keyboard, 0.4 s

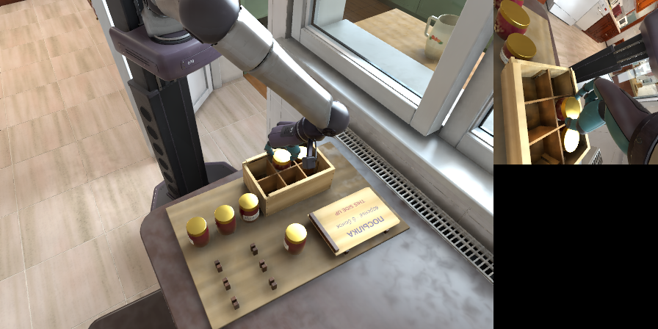R 76 702 628, 8 96 26, -95 -1 31, 28, tips 16 18 124, 15 77 126, 6 45 63, -10 43 56, -22 42 51. Base. Camera 817, -3 76 65, 100 4 0

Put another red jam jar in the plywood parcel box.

> a1 f13 x15
